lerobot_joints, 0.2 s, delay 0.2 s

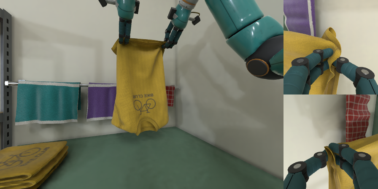R joints 84 43 -5 97 34 -106 -155, 608 -256 1349, 89 1 -46, -46 -1 -89, 0, tips 0 -5 145, 12 4 147, -12 6 147. L joints 151 29 -114 73 -89 57 78, 610 -56 1343, 88 0 -48, 48 0 88, 0, tips 0 7 146, 12 -4 148, -12 -3 147. Torso joints 483. Base. Head -15 0. Camera 196 -25 1112, 97 -26 0, -26 -97 0
{"right_j1.pos": 84.2, "right_j2.pos": 42.9, "right_j3.pos": -5.3, "right_j4.pos": 96.6, "right_j5.pos": 33.7, "right_j6.pos": -105.5, "right_j7.pos": -154.8, "right_grip.pos": 0, "right_thumb_x.pos": 0.0, "right_thumb_y.pos": -5.0, "right_thumb_z.pos": 145.3, "right_index_x.pos": 11.5, "right_index_y.pos": 4.3, "right_index_z.pos": 147.2, "right_middle_x.pos": -11.5, "right_middle_y.pos": 5.9, "right_middle_z.pos": 147.3, "left_j1.pos": 150.8, "left_j2.pos": 28.7, "left_j3.pos": -113.9, "left_j4.pos": 72.7, "left_j5.pos": -88.7, "left_j6.pos": 57.3, "left_j7.pos": 78.3, "left_grip.pos": 0, "left_thumb_x.pos": 0.0, "left_thumb_y.pos": 7.2, "left_thumb_z.pos": 146.2, "left_index_x.pos": 11.5, "left_index_y.pos": -3.7, "left_index_z.pos": 147.7, "left_middle_x.pos": -11.5, "left_middle_y.pos": -2.9, "left_middle_z.pos": 147.5, "t1.pos": 483.0, "forward.pos": 0.0, "left.pos": 0.0, "turn_left.pos": 0.0, "pan.pos": -15.0, "tilt.pos": 0.0}

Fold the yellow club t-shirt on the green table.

{"right_j1.pos": 84.2, "right_j2.pos": 42.9, "right_j3.pos": -5.4, "right_j4.pos": 96.6, "right_j5.pos": 33.7, "right_j6.pos": -105.5, "right_j7.pos": -154.8, "right_grip.pos": 0, "right_thumb_x.pos": 0.0, "right_thumb_y.pos": 17.9, "right_thumb_z.pos": 131.9, "right_index_x.pos": 11.5, "right_index_y.pos": -14.8, "right_index_z.pos": 136.9, "right_middle_x.pos": -11.5, "right_middle_y.pos": -13.2, "right_middle_z.pos": 137.0, "left_j1.pos": 150.8, "left_j2.pos": 28.8, "left_j3.pos": -113.9, "left_j4.pos": 72.8, "left_j5.pos": -88.8, "left_j6.pos": 57.2, "left_j7.pos": 78.4, "left_grip.pos": 0, "left_thumb_x.pos": 0.0, "left_thumb_y.pos": -17.4, "left_thumb_z.pos": 131.9, "left_index_x.pos": 11.5, "left_index_y.pos": 17.0, "left_index_z.pos": 136.8, "left_middle_x.pos": -11.5, "left_middle_y.pos": 16.3, "left_middle_z.pos": 137.3, "t1.pos": 483.1, "forward.pos": 11.3, "left.pos": -11.4, "turn_left.pos": -0.3, "pan.pos": -14.9, "tilt.pos": 0.0}
